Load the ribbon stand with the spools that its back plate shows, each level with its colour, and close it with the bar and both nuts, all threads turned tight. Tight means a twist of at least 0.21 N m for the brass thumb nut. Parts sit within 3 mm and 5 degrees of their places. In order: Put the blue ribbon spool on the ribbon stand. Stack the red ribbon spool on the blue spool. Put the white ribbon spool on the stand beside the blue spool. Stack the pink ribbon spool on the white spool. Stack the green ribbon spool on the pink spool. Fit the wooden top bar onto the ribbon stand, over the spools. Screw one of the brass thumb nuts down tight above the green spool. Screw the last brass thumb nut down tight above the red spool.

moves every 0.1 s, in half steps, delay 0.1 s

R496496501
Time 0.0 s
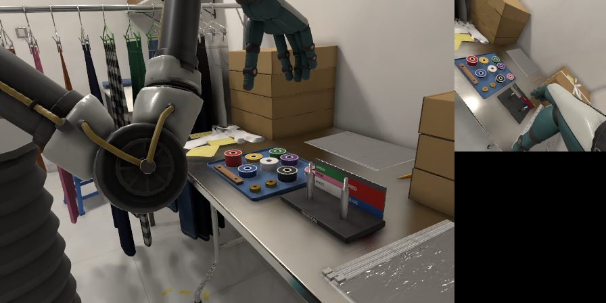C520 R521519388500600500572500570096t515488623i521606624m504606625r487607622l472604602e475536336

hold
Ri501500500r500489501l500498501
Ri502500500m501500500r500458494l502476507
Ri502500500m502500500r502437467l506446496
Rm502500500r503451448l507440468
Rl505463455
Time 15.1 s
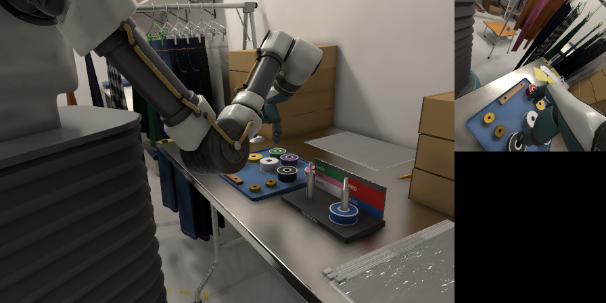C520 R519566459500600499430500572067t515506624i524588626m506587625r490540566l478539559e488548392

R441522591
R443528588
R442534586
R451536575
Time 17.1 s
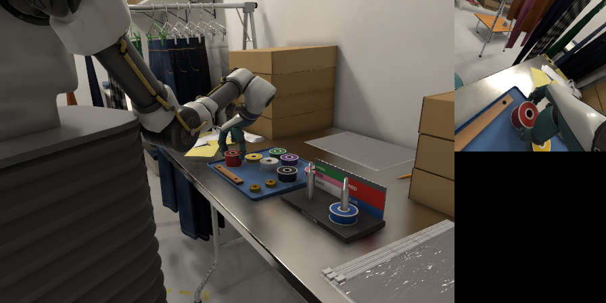C520 R503588486500600500430500572053t515513625i524580626m506580625r490540566l478539559e471544412

Rt501515498i499492499m500494499r500500497l501500497
Rt501517498i499491499m500493499r500500497
Rt501517498i499489499m500491499r500500497l501500497
Rt501516498r500500497
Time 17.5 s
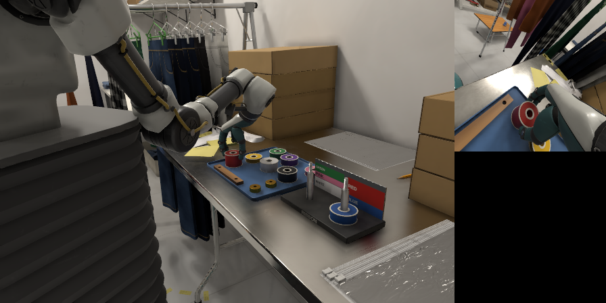C520 R503588486500600500430500572049t515515624i524579626m506579625r490540562l479539556e471544412

Rt501514498i499491499m500493499r500500497l500501498
R497492499t501511499i500494499m500496499r500500497l500500498
R502472493t500509499i500495499m500497499l500500498
R509450482500498500500t500507499r500501497l500501498
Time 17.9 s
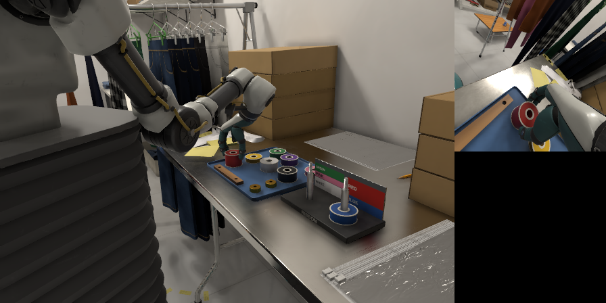C520 R503586486500600500430500572050t515514624i524579625m506579625r490540559l479539553e471544411

R526442456r500501498
R540444430500496500500t501509499
R550452414500494500500t501511499i499494500r499501499l500501499
R552458414t501513499m500495500
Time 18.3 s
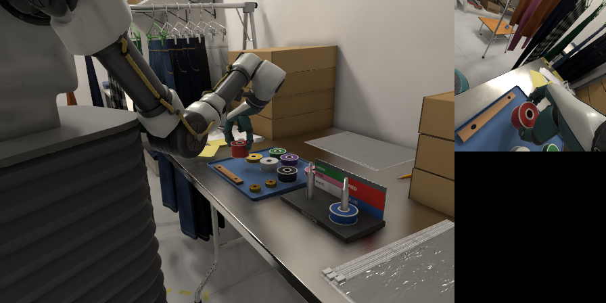C520 R510575473500600500428500570050t515514624i524578625m506579625r490541557l479541552e478547403

R552460414498496501500m500495499r500501499
R552462414498494501500t501512499r500501499
R554464413500494500500t501510499m500495499
R551466412500496500500t501509499m500496499r500501499
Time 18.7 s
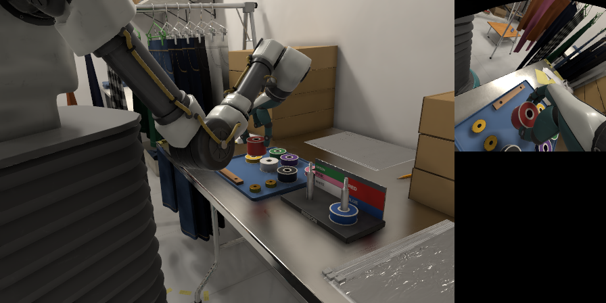C520 R522568455500600500426500567050t515514624i524579626m506579625r490542556l478541551e492547387

R553466411500496500500t501508499i500495499m500497499
R553468411498494501500r500501500
R554470409498494501500t500508499
R552472409t500510499i499494500m500496500
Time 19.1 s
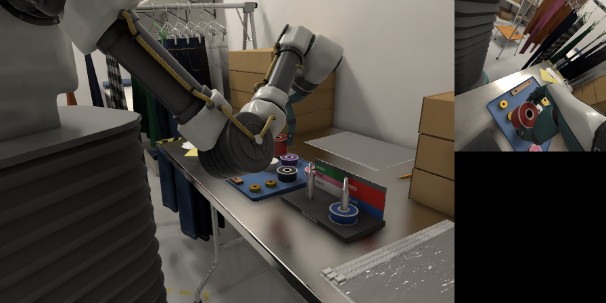C520 R534562436501600500423501564050t515514624i524578625m506579625r490543556l478541551e507540366

R553472411501496502500t501512499
R553474411500494500500i499493499m500495499
R555476411500494500500t501511499
R554480409500496500500t501510499i499494499m500496499
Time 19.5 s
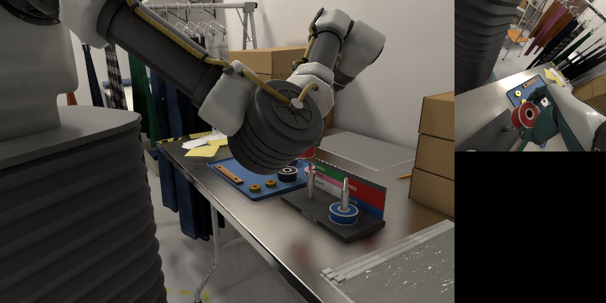C520 R545557417500600500421500561050t515514624i524578625m506579625r490543556l478541551e518526345

R554486409500496500500t501509499
R553492411500496500500i500495499
R540504430500496500500
R528514451498496501500t501510499
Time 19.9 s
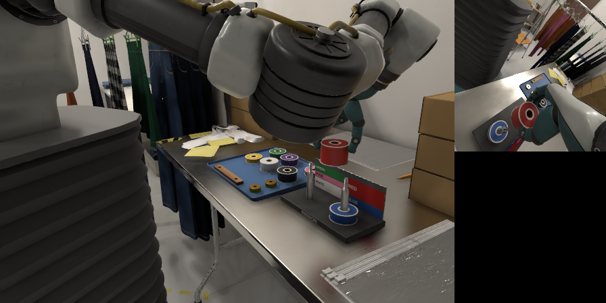C520 R557557398500600500419500559050t515514624i524578625m506579625r490543556l478541551e521511332

R513512477
R502504493
Rt501511499
hold
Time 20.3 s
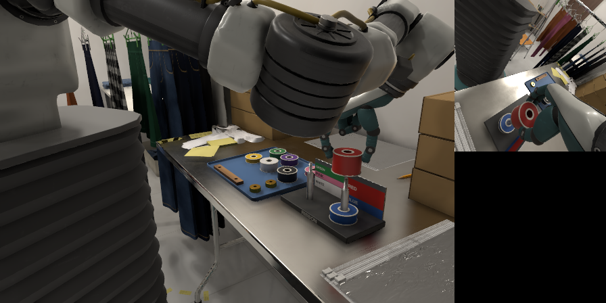C520 R558558396500600500419500558050t515514624i524578625m506579625r490543556l478541551e521511332

hold
Ri499494500
hold
hold
R498512501
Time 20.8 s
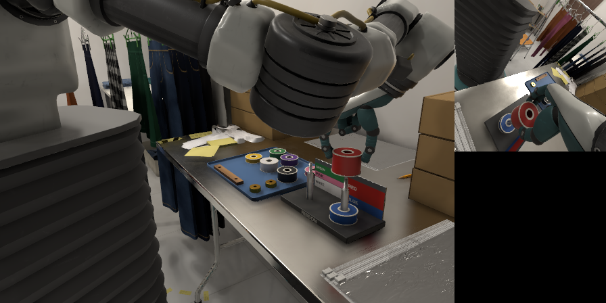C520 R558558396500600500419500558050t515514624i524578626m506579625r490543556l478541551e521511332

R498526501
R498532501t501510499i499495499
R498530501t501509499
R498530501
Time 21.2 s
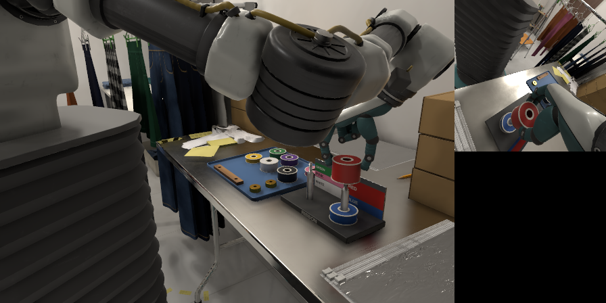C520 R558564396500600500419500558050t515514624i524578625m506579625r490543556l478541551e520516334

R498532501t500510499
R496534501t500511499i500494500
R496538501m500496499
R496542501
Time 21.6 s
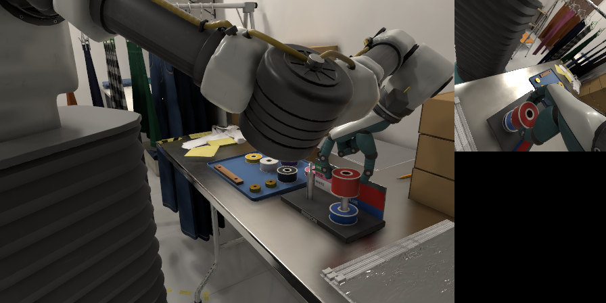C520 R558572396500600500419500558050t514514624i524578625m506579625r490543556l478541551e518521337

R496540501t501511499
R496526501
R498512501t501510499i499496499
Rt501509499m500497499
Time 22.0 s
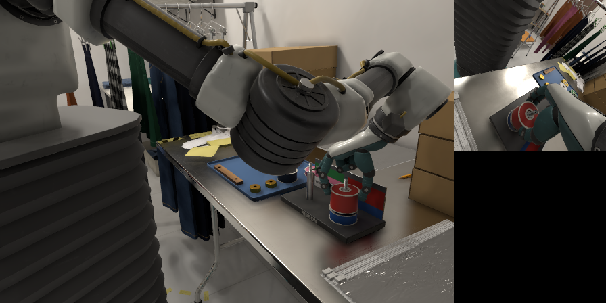C520 R558579396500600500419500558050t514514624i524578626m506579625r490543556l478541551e516525339

hold
R498496501t501511499
Rt501513499i500494500m500496500
Rt501510499i500495500
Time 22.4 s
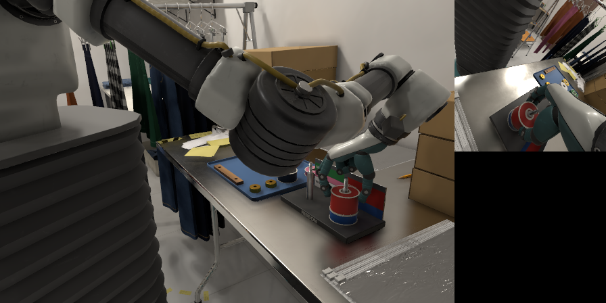C520 R558580396500600500419500558050t515514624i524578625m506579625r490543556l478541551e516525340

Rt500503500i500498500m500499500
Rt500498500i499501500m500501500
Rt500497500i499503500m500503500
Rt500495500i500505500m500505500
Rt500493500i500508500m500507500r500498503l500499501
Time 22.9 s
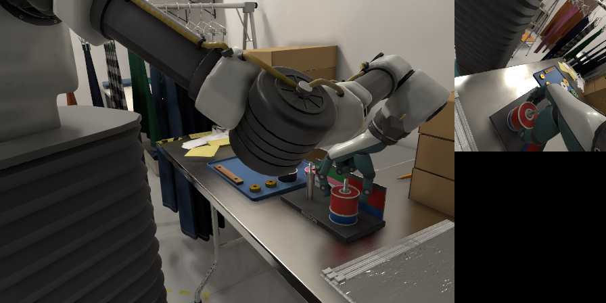C520 R558580396500600500419500558056t515510624i524581626m506582625r490543556l478541551e516525340

Rt500496500r500499503l500498505
Rr500498506l500499504
Rr500499505l500499503
Rr500500504l500500502
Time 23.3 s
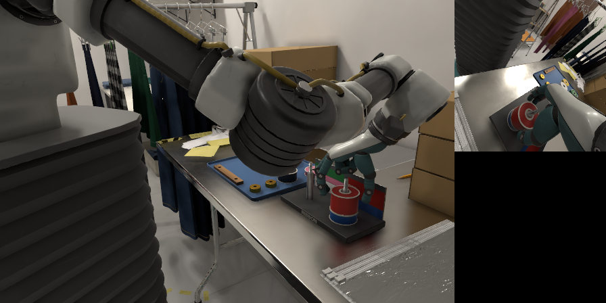C520 R558580396500600500419500558066t514506624i524587626m506587625r490541562l478540555e516525340

R498492501r500500502
R496466501r500500502l501500502
R495438504
R487424525502502499500r500500502l500500502
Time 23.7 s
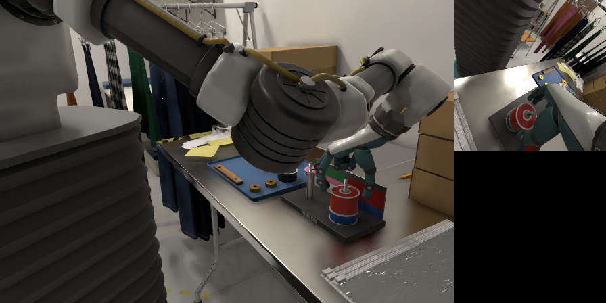C520 R558574397500600500419500558066t514506624i524587626m506587625r490541565l479539558e518522337

R477428552502504499500l500500502
R467456580500506500500
R460486597500506500500
R456510605500506500500
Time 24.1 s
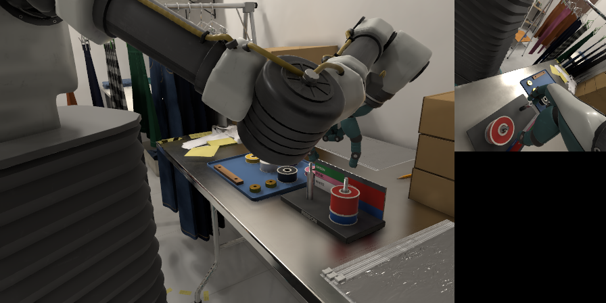C520 R552565412500600500421500561066t514506624i524587626m506587625r490541566l478539560e517526345

R458520604500506500500
R458528602500506500500
R459530600500506500500
R459532600500508500500
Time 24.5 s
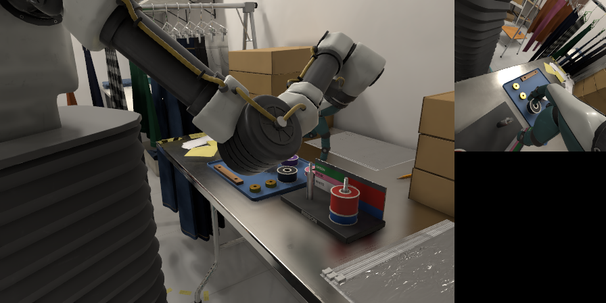C520 R544570433500600500424500565066t514506624i524587626m506587625r490541566l478539560e509538367

R459532600499508498500
R459532600501506497500
R458530598501506497500
R458528598502506499500
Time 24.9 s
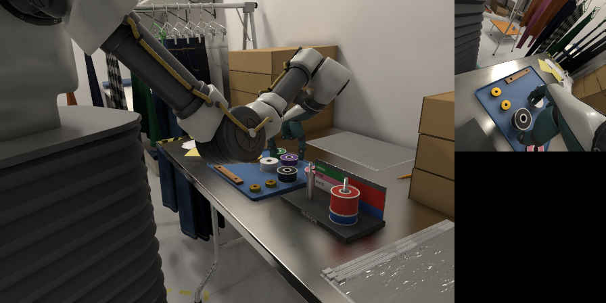C520 R536578454500600500427500569066t514506624i524587626m506587625r490541566l478539560e499543388

R460524597500506500500
R467516585499506498500
R473508566501504497500
R482500535
